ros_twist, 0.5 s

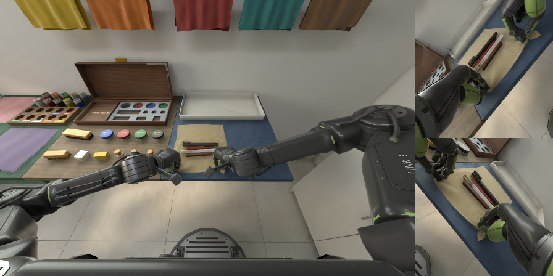R 389 -52 814, 0 1 -100, 94 35 1, 0, tips 17 52 119, 25 55 125, 6 46 121, -10 43 56, -22 42 51. L 381 134 814, 6 0 -100, -94 35 -5, 0, tips 15 -49 120, 21 -56 125, 4 -55 124, -13 -52 122, -28 -54 109. Base. Head 0 49. Camera 99 1 1328, 66 0 -75, 0 -100 0

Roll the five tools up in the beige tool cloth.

right_twist: {linear: {x: 0.007, y: -0.002, z: 0.024}, angular: {x: 0.00, y: 0.08, z: 0.00}}
right_gripper: {position: 0.000}
right_thumb: {thumb_x: 0.000, thumb_y: 0.000, thumb_z: 0.000}
right_index: {index_x: 0.000, index_y: -0.003, index_z: -0.002}
right_middle: {middle_x: 0.000, middle_y: 0.000, middle_z: 0.000}
right_ring: {ring_x: 0.000, ring_y: 0.000, ring_z: 0.000}
right_little: {little_x: 0.000, little_y: 0.000, little_z: 0.000}
left_twist: {linear: {x: 0.009, y: 0.000, z: 0.026}, angular: {x: 0.01, y: 0.11, z: 0.00}}
left_gripper: {position: 0.000}
left_thumb: {thumb_x: 0.000, thumb_y: 0.000, thumb_z: 0.000}
left_index: {index_x: 0.000, index_y: 0.000, index_z: 0.000}
left_middle: {middle_x: 0.000, middle_y: 0.000, middle_z: 0.000}
left_ring: {ring_x: 0.000, ring_y: 0.000, ring_z: 0.000}
left_little: {little_x: 0.000, little_y: 0.000, little_z: 0.000}
cmd_vel: {linear: {x: 0.000, y: 0.000}, angular: {z: 0.000}}
head: {pan: 0.00, tilt: 0.00}
